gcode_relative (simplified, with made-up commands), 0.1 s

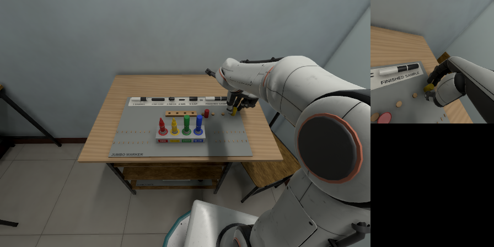R 610 87 874, 0 0 -100, 80 -59 0, 26, tips 21 43 177, 34 90 178, 9 90 178, -14 57 94, -30 56 85. Camera 15 176 1435, 61 16 -78, 26 -97 0

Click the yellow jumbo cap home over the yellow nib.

G91 G1 X0.2 Y-0.8 Z-1.4 A0.0 B0.0 C0.0 S25.7
